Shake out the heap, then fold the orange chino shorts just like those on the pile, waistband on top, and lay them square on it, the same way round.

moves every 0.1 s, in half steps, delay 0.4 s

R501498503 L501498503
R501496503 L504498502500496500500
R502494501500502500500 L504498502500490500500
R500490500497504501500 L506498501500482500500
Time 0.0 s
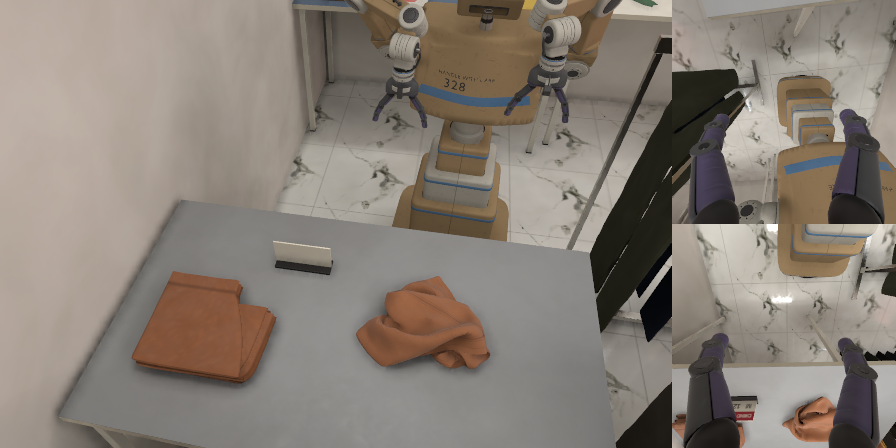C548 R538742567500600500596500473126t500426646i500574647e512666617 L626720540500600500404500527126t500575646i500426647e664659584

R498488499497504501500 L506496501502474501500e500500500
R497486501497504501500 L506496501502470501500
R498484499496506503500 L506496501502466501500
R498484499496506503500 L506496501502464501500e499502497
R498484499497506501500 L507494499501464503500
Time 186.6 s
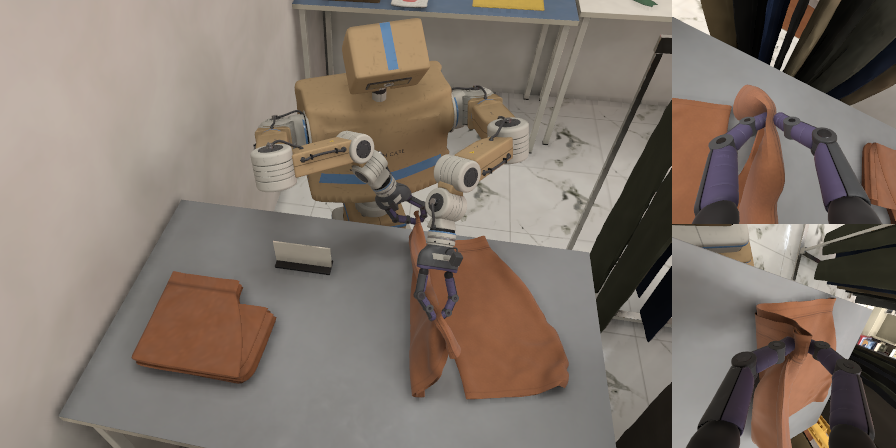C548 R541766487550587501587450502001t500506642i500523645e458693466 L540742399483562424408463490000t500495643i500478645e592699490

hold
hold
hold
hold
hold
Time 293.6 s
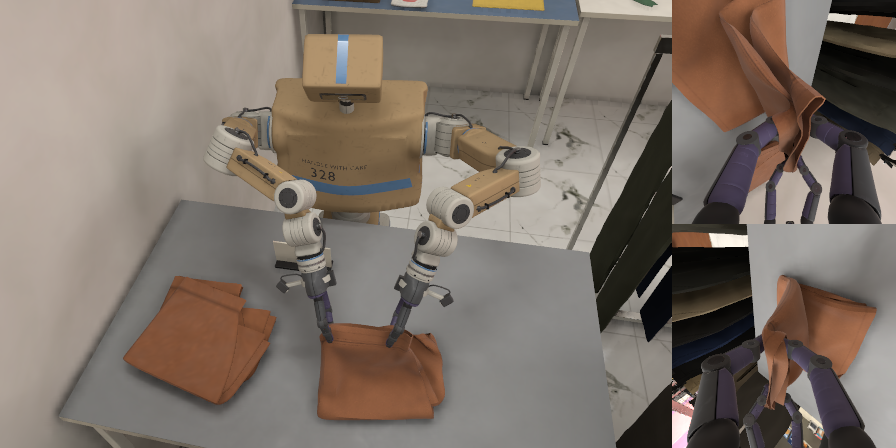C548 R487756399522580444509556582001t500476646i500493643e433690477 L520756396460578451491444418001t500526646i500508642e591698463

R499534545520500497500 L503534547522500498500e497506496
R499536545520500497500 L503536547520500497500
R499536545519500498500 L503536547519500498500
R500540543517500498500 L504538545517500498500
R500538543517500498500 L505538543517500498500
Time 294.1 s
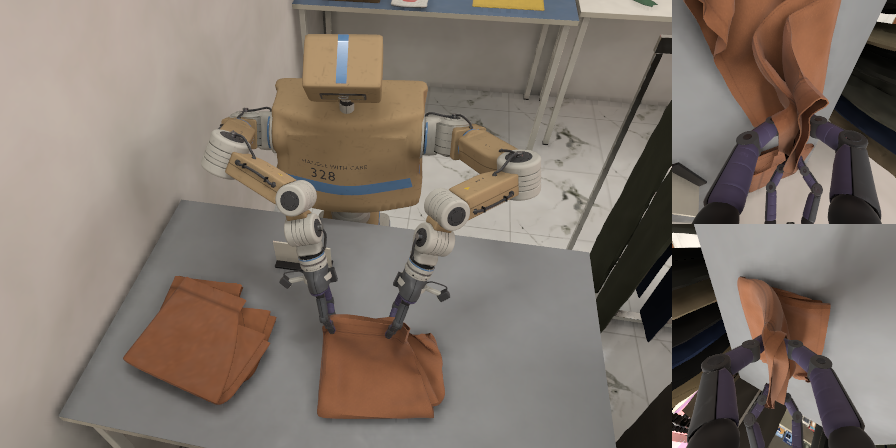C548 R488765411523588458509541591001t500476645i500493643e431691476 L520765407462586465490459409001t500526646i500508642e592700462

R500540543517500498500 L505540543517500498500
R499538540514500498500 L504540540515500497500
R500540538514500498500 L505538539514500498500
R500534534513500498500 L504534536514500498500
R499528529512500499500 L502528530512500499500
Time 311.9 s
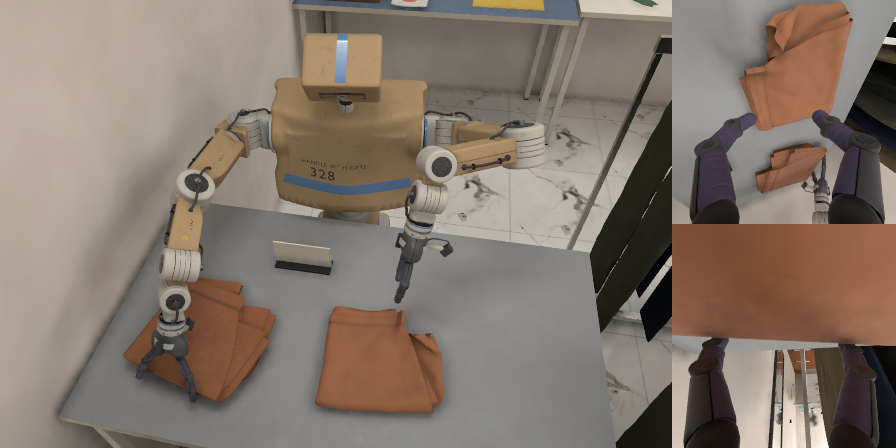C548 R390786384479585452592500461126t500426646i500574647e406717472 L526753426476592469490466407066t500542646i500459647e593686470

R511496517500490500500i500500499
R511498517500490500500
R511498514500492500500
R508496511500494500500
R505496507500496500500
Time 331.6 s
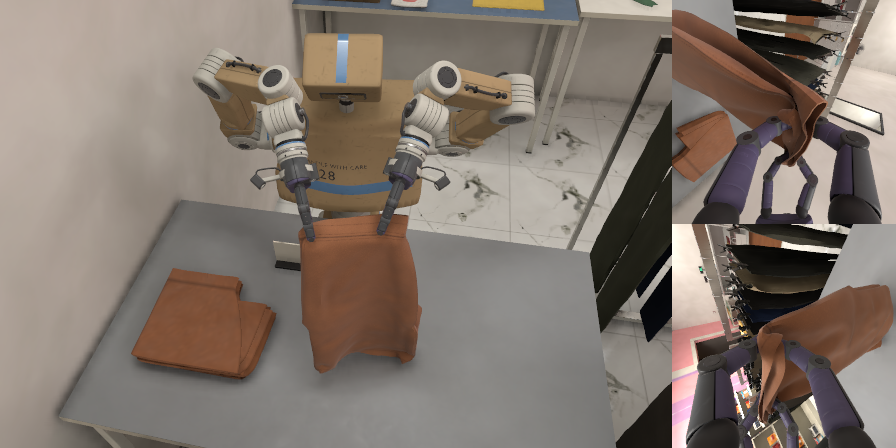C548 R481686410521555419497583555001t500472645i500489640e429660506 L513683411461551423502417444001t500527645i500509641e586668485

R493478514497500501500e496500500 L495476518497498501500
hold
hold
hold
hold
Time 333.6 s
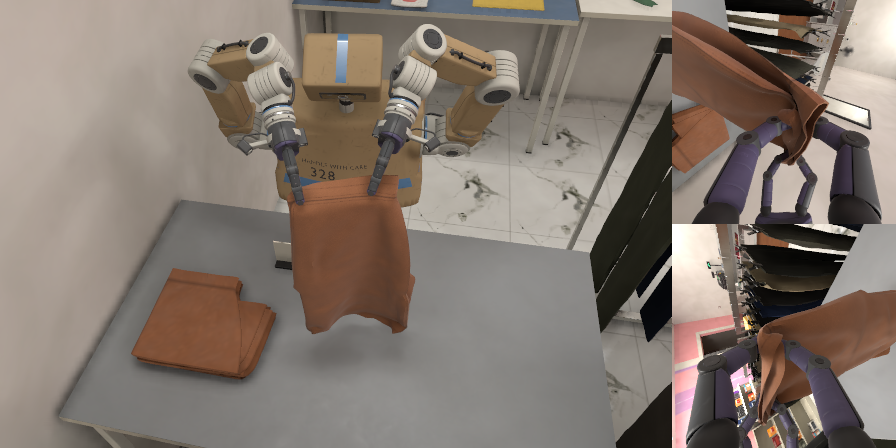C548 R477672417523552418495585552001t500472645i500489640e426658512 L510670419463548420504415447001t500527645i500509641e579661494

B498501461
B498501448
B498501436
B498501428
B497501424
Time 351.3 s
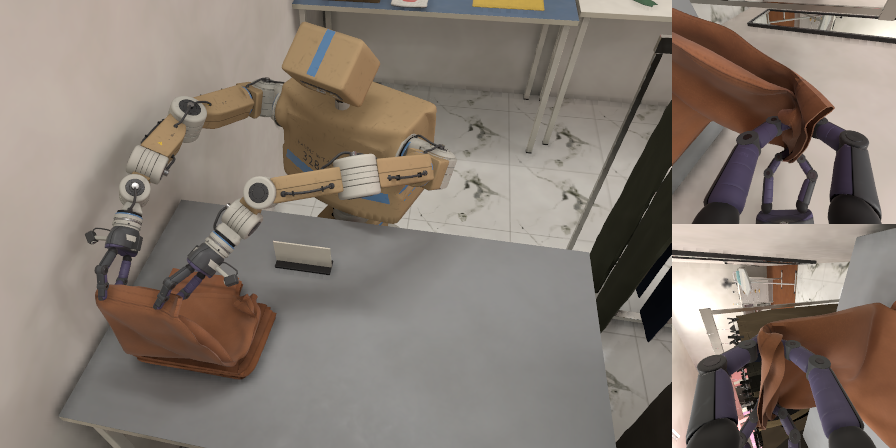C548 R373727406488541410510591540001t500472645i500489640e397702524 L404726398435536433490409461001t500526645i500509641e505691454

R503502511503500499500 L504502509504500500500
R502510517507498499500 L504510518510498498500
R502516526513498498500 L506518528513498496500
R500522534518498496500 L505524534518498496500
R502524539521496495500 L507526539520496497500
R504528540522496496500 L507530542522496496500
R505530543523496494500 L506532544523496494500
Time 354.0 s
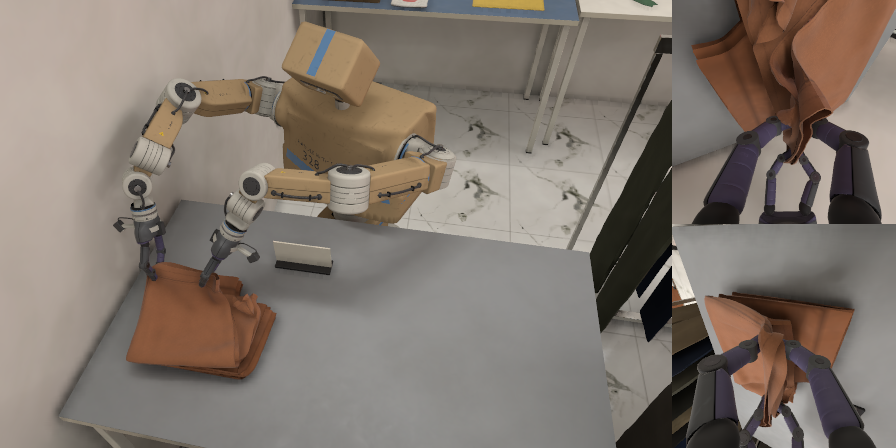C548 R378764451504593463518536592001t500472645i500490641e393694532 L410764445448582478483464408001t500526645i500508642e500700454

R506518523508500497500 L508520520510500498500e499510497
R504508513 L505508512
hold
R504498502
hold
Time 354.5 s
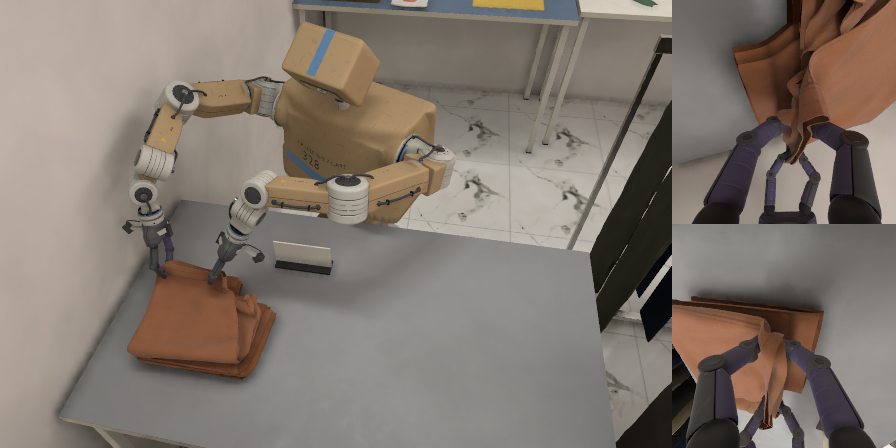C548 R379774460506596474519524595001t500472645i500490641e391696533 L411773453450586488482476405001t500526645i500508642e499705452

hold
L504496500
L504498500
R503500504 L505500503
R502504505 L504504505
R503508506499500502500 L504508505497500501500
R503510508497500501500e489514503 L503510506
R504512509e486518506 L505512507497500501500
R502512510497502501500 L504512509
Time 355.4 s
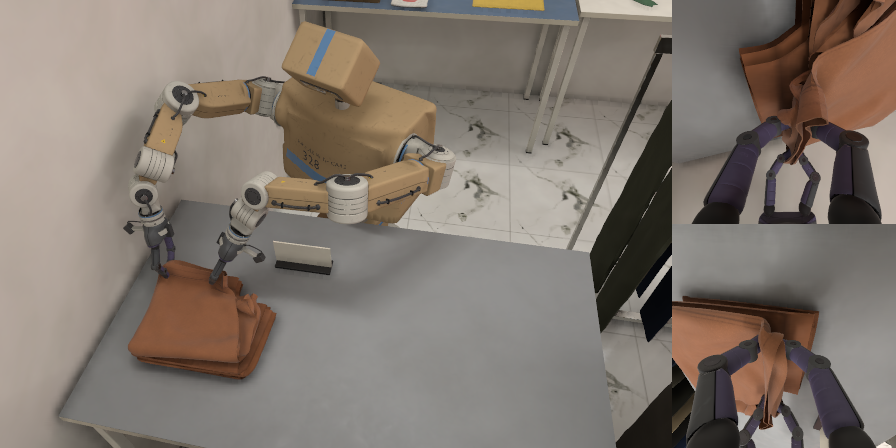C548 R379775461506597476518523596001t500472645i500490641e391696533 L411775454450586489482477404001t500526645i500508642e499705452

R502510510 L503512506497500501500
R503510508497500501500 L503510506
R503508506 L504506505
R503506506 L504504505
R503500504
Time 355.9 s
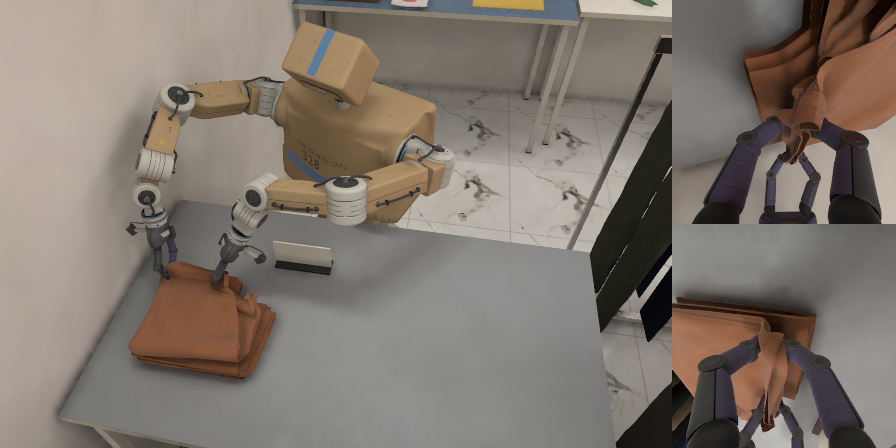C548 R379778462506596474518525595001t500472645i500490641e388698535 L411778456450586488482475405001t500526645i500508642e498707452

hold
hold
hold
hold
L504498500
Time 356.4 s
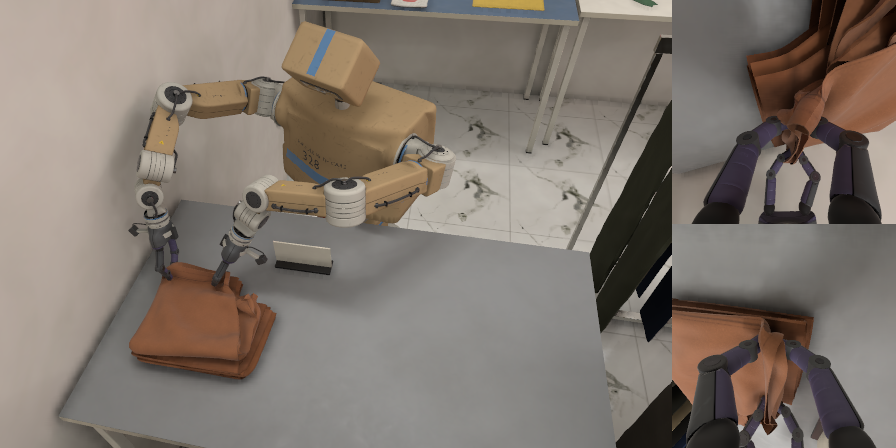C548 R379781463506596473518526595001t500472645i500490641e386699537 L411780457450585487482474405001t500526645i500508642e498708452

L505498498
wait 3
Rt500521493i500484487 Lt500480493i500517487
Rt500504498i500514502 Lt500497499i500487502
Rt500488501i500540506 Lt500513501i500457506
Rt500483501i500546506 Lt500518501i500450505
Rt500480501i500548502 L504496500499500502500t500520501i500453502
Rt500491500i500533500 Lt500509500i500470499
Rt500498500i500529499 Li500486499
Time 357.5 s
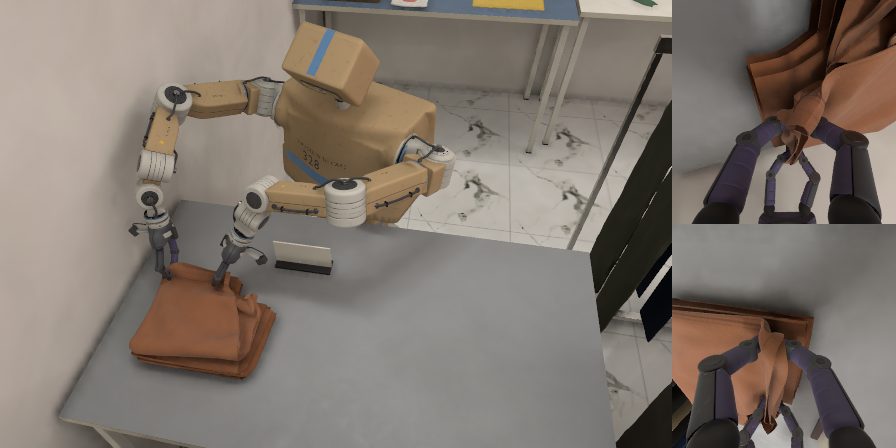C548 R380781463506596473518526595003t500473645i500492641e386699537 L412780457450585487482474405002t500526645i500507642e498709452

Ri500508500 Li500499500
Ri500498500 Li500503500
Rt500501500i500494501
Ri500495501 Li500502500
hold
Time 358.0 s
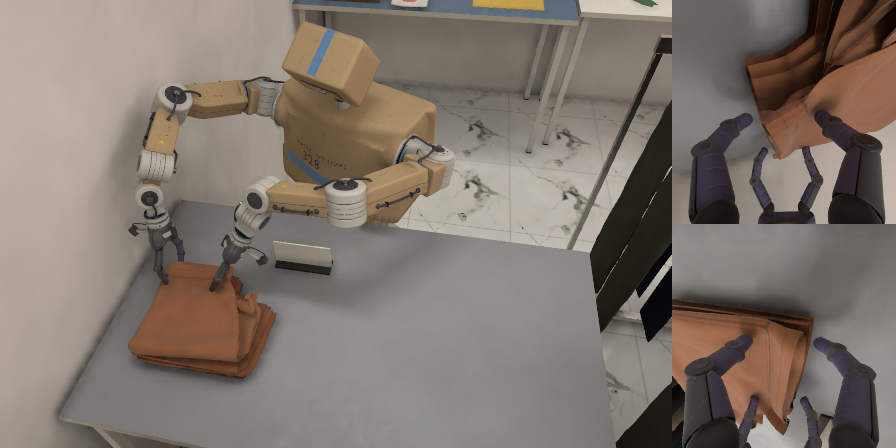C548 R379781463506596473518526595075t500455646i500546646e386699537 L412780456449585486482474405074t500544646i500453646e498709452

hold
Ri500499500
hold
hold
R506498501
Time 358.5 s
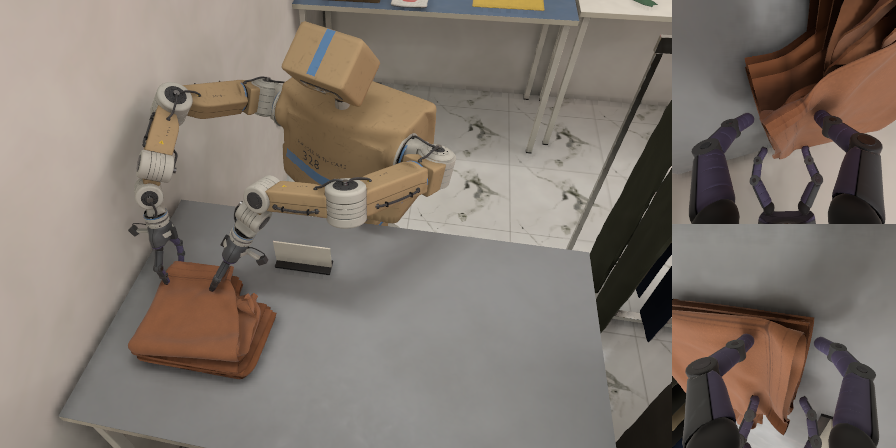C548 R379781463506596473518526595070t500456646i500543647e386699537 L412780456449585486482474405071t500544646i500457646e498708452

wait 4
Le497522496
Le495540493
R502496501 L504498502e492550494
Le494546495
R503492504e504502493 L504494502e496534500
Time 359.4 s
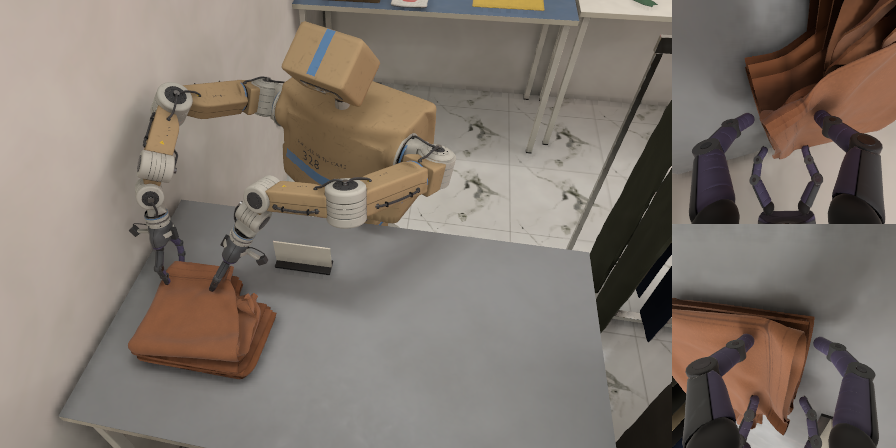C548 R380781463506596473518526595070t500456646i500543647e386699537 L412780456449585486482474405071t500544646i500457646e498708452

R504478505e503494499 L504480502e495504504
R503464506e505484503 L504466505498500499500
R504450505497500501500 L505450507
R505442503496500503500 L507442504497498496500e493448521
R506436501494500503500 L510438498496496491500e491436534
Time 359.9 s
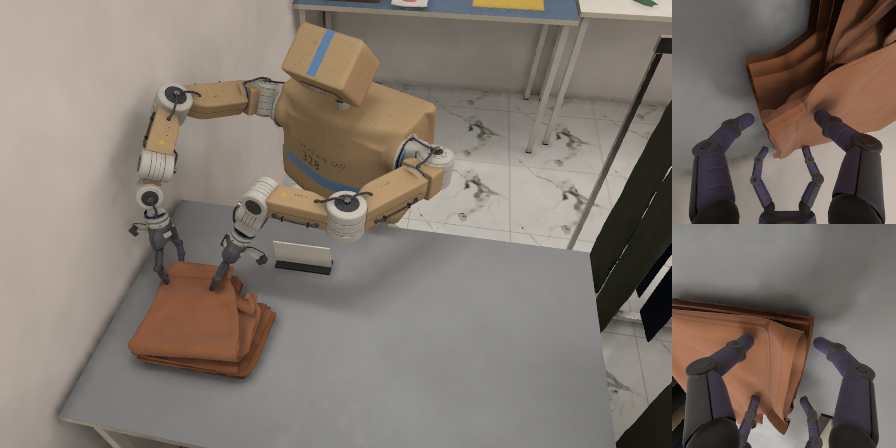C548 R380780463506596473518526595070t500456646i500543647e386699537 L412780456449585487482474405071t500544646i500457646e498718450

R505434496491502504500 L516438495492496489500e492428541
R505432491491502504500 L522438491490496488500e497430541
R507432486491500504500 L532438487490496488500e505436534
R509432482491500504500 L539440482491496486500
R509438478491502504500 L544446476493494487500
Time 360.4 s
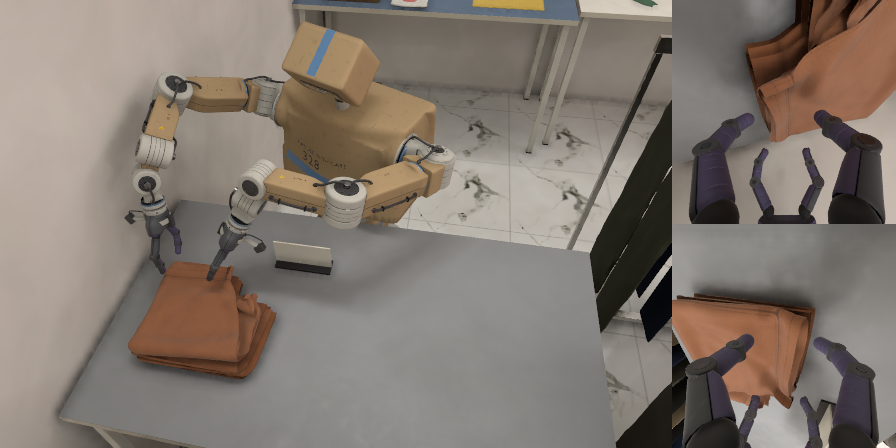C548 R380768464504595470518529594070t500456646i500543647e387693540 L413768457452586484482473406071t500544646i500457646e497708454

R509438473489502503500 L551448472492494489500e514460512
R509440469491500504500 L554450470490496488500e524454510
R509442469490500506500 L558454467490496488500e528450510
R508454471491502504500 L554462470494496490500e529456508
R507462474492502503500 L546472472495496493500e526464507
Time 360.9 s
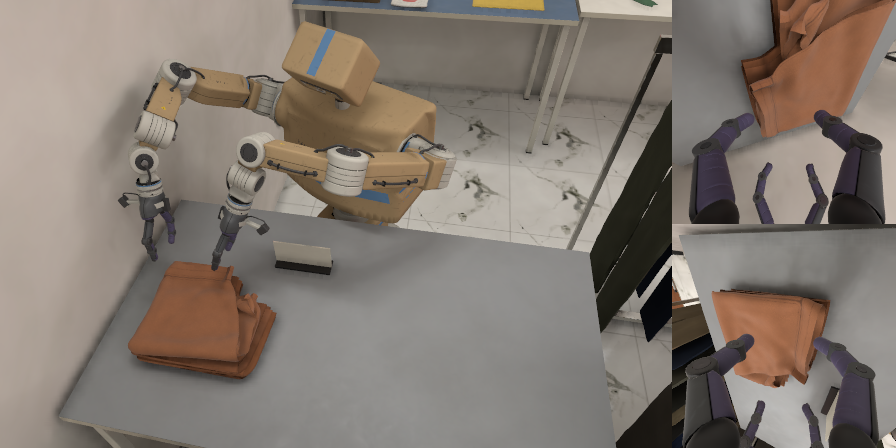C548 R381752459500593462518537591070t500456646i500543647e391686542 L420754453462589476482467407071t500544646i500457646e499693461

R505476482496500503500 L530482482497498494500e515480506
R505486491 L515490492e504492505
L507496499
hold
hold
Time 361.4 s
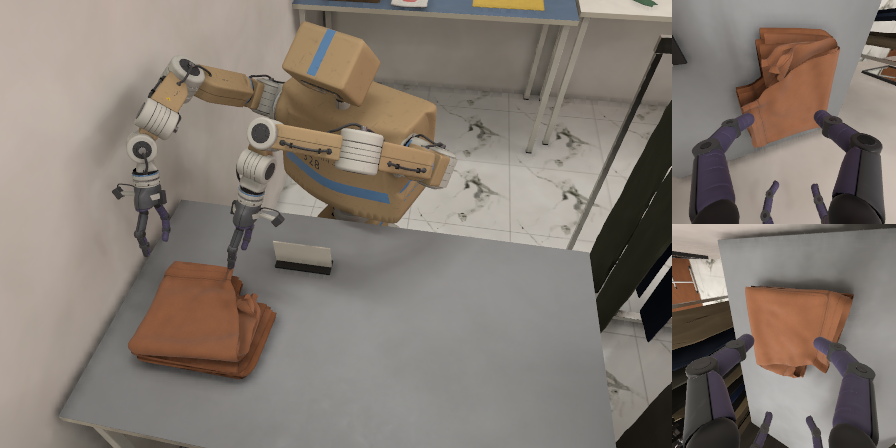C548 R382739451497589455517545588070t500456646i500543647e397682538 L433744445471590469483463409071t500544646i500457646e507681462

hold
R505498496499506497500 L503498499t500495500i500505500
R507498490498514495500 L501498498502500501500
R511500483498522490500 L500500496504500502500t500495500i500505500e507498499
R512502477498526487500 L501500494504502505500t500495500i500505500
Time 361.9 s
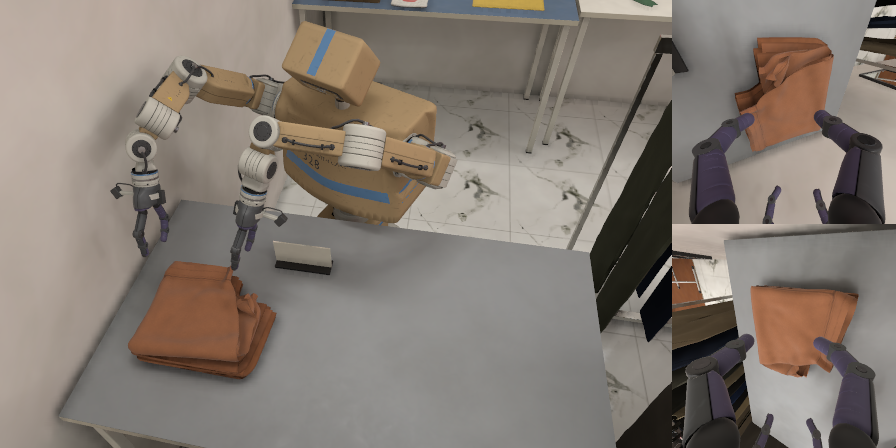C548 R382738450497589455517545588070t500456646i500543647e399681537 L435743443473591468482462409071t500544646i500457646e508679463

R513504475498530486500 L502500492504502505500t500495500i500505500
R514508473498534486500 L500502491507502504500t500495500i500505500
R513510475498534486500 L497504492507500504500t500495500i500505500e503506490
R513512475497534485500 L497506494507500504500t500495500i500505500
R511512479497534485500 L495506493504502505500t500495500i500505500
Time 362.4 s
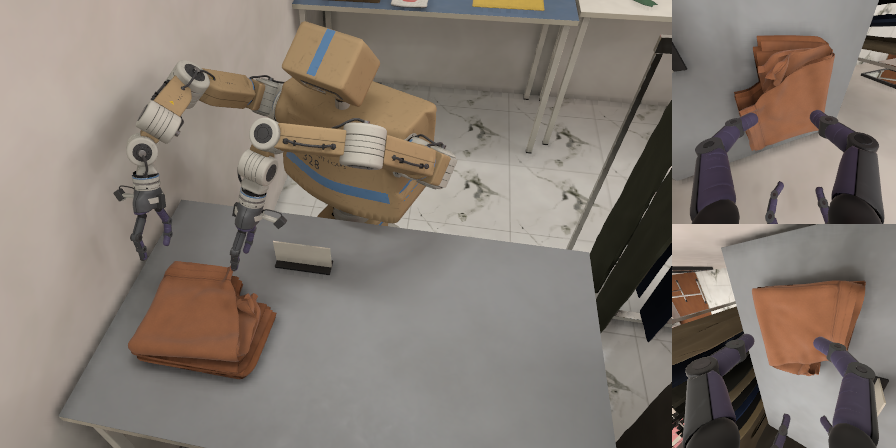C548 R383738447496589454531545584070t500456646i500543647e401683533 L434743443472591470482464408060t500538646i500462646e509678463

R512516481498534483500 L495508493504502505500t500495500i500505500
R512520481499534484500 L495510493505502503500t500495500i500505500
R512522481498534486500 L494510495507502504500t500495500i500505500
R511524483498534486500 L494512495506502505500t500495500i500505500
R509524487497536485500 L494514495504500505500t500495500i500504500
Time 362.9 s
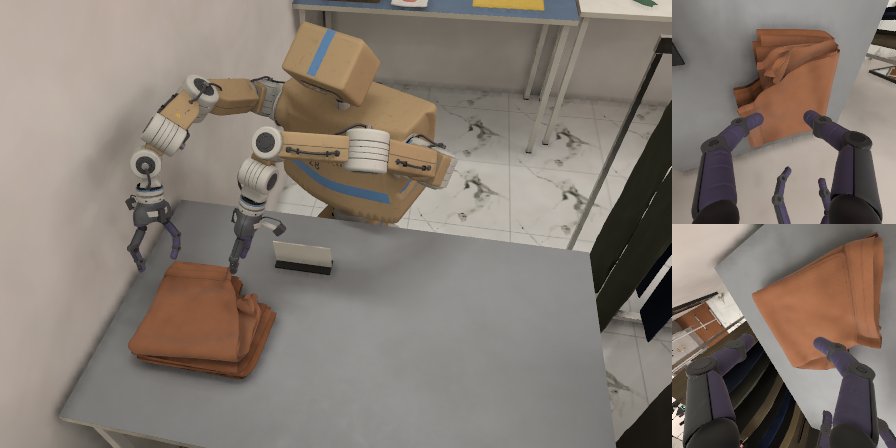C548 R386741440495589454561539569070t500456646i500543647e407688525 L433745440468592475482469407045t500531646i500469646e510680460

R508526488497534485500 L492516494505500503500t500495500i500504500
R507528490497534485500 L491516495505502503500t500495500i500504500
R509530491498534486500 L491516495506502505500t500495500i500504500
R508532493499536484500 L491518495506502505500t500495500i500504500
R507534495498536483500 L491520495505500503500t500495500i500504500
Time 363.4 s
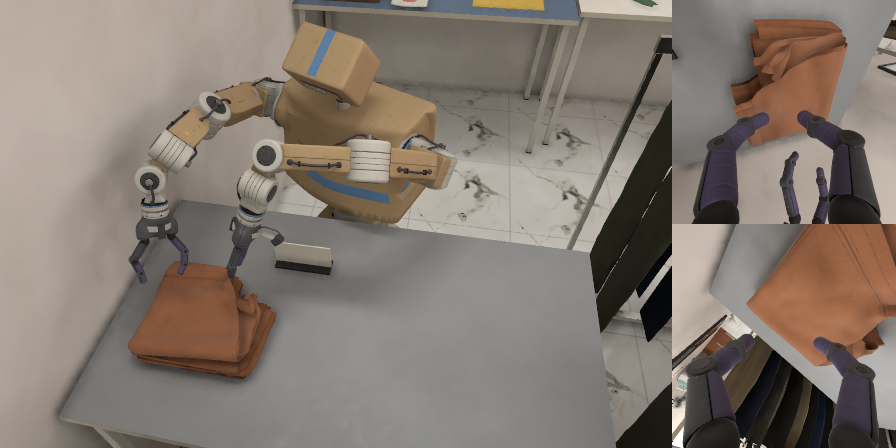C548 R388747434494589455584529546070t500456646i500543647e414696517 L431748438465592480482473405031t500523646i500475646e510683456

R506534497497534485500e497522494 L489520494505500503500t500495500i500504500
R504536500497534485500e490518497 L488520496504502505500t500495500i500504500
R504536500498534486500e493518496 L488522496504502505500t500495500i500504500
R505538503499534484500 L489524494507502504500t500495500i500504500
R505540503498532486500e494524495 L489526494507500504500t500495500i500504500
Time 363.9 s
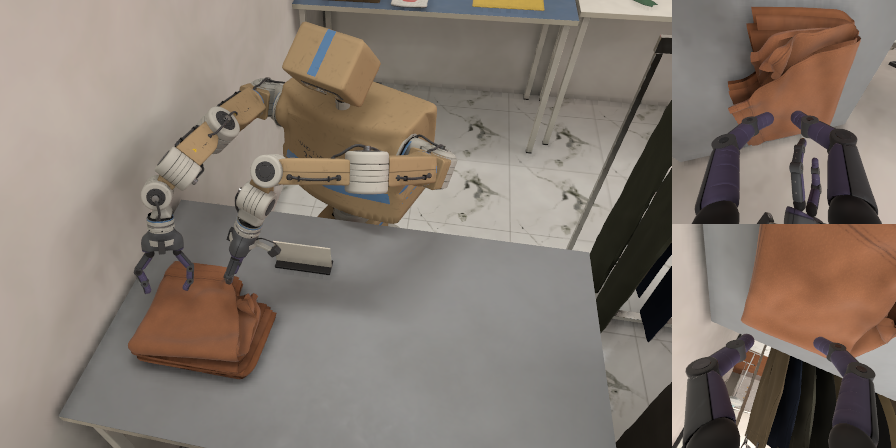C548 R389756430493589456597516517070t500456646i500543647e418703512 L428754437462591486482477404018t500515646i500481646e509687453

R503544504497524489500e483522502 L487532495512500504500t500495500i500499500
R503550506498514495500e478522504 L484538496515502506500t500494498i500509497
R503556508499504497500e478530502 L486544497520502506500t500498500i500504500
R503556506e483534498 L488546498518500505500
R503546506e487528500 L493538501510500503500i500502501
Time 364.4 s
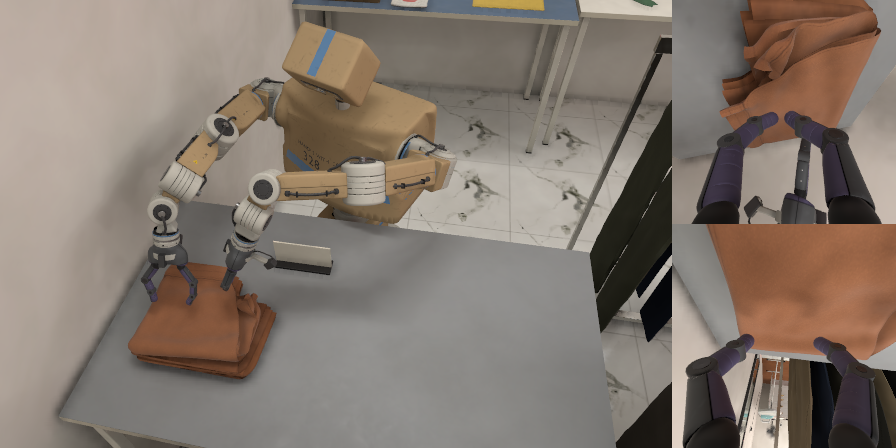C548 R390766429492590457599503487070t500456646i500543647e417708512 L424760435459591491481482403005t500508646i500486646e508692450

R503532506e494522499 L496528503i500504500
R503516508e499516497 L501512503i500505500
Li500505500
L502498501t500496498i500506497
Li500506497
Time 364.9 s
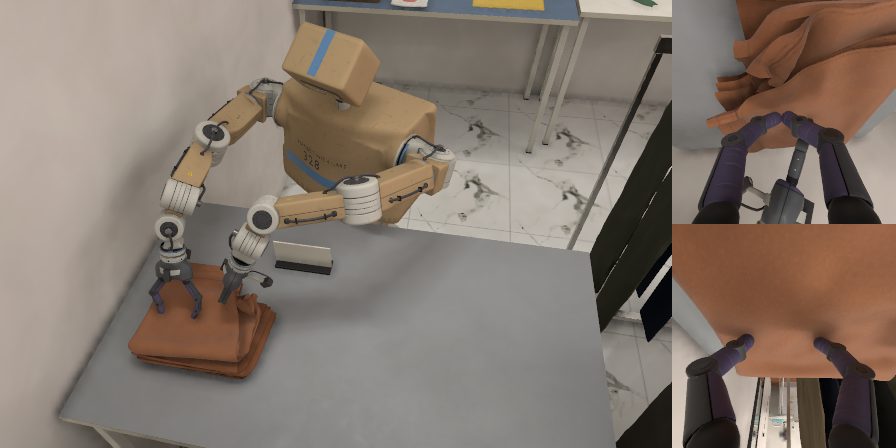C548 R390780429492590457598500481070t500457646i500543647e411713513 L420771434456590504481495402000t500505646i500490647e505702447

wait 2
Ri500499502
hold
Rt500499501 L499496502i500505498
hold
L501498503t500497498
Li500504498
hold
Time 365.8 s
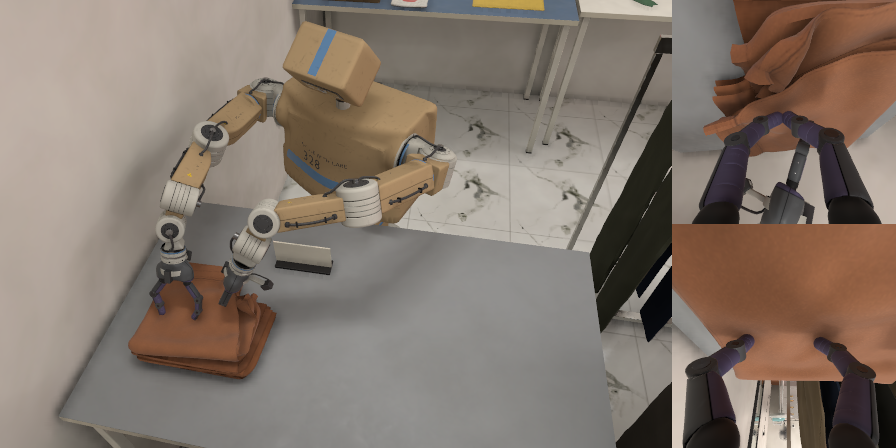C548 R390780429492589456598500481070t500457646i500543646e410714513 L420773434456590503481494402000t500505646i500492647e505704447

R503510506 L503504504
R503506506 L504514505t500497499
R503504506 L511522506
L518524505
L525520504t500487494i500518491
